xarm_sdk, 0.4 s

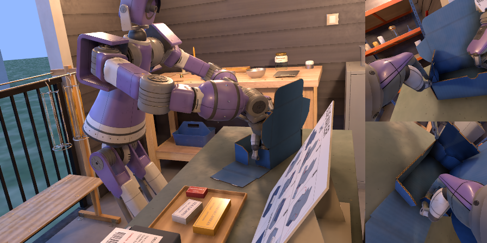R 541 -117 15, -8 -24 -97, 28 93 -25, 0, tips 19 33 107, 20 49 105, 6 45 63, -10 42 56. L 531 104 83, 42 -26 -87, -90 3 -44, 0, tips 17 -38 123, 16 -59 125, 6 -44 64, -10 -42 58. Base. Camera 763 -1093 468, -43 86 -28, 90 41 -11
right.set_servo_cartesian([541.5, -116.8, 15.0, -165.6, -0.5, 163.0])
right.set_gripper_position(0)
right.move_thumb(19.2, 33.5, 107.0)
right.move_index(19.9, 48.9, 104.6)
right.move_middle(6.4, 44.7, 63.3)
right.move_ring(-9.9, 42.0, 55.6)
left.set_servo_cartesian([530.7, 104.2, 82.7, -153.3, -12.6, -98.0])
left.set_gripper_position(0)
left.move_thumb(17.2, -38.1, 123.4)
left.move_index(15.7, -58.6, 125.1)
left.move_middle(6.4, -44.5, 64.5)
left.move_ring(-10.0, -41.7, 57.7)
base.move(0.0, 0.0, 0.0)

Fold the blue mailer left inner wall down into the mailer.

right.set_servo_cartesian([539.5, -115.6, 3.2, -165.2, -0.9, 163.6])
right.move_thumb(19.7, 52.4, 96.4)
right.move_index(22.6, 35.9, 97.2)
right.move_middle(6.3, 44.7, 63.3)
right.move_ring(-9.9, 41.8, 56.3)
left.set_servo_cartesian([530.4, 100.1, 80.3, -150.1, -12.6, -95.6])
left.set_gripper_position(175)
left.move_thumb(14.7, -21.2, 124.5)
left.move_index(14.9, -71.4, 125.4)
left.move_middle(6.4, -43.3, 72.9)
left.move_ring(-10.0, -40.4, 65.0)
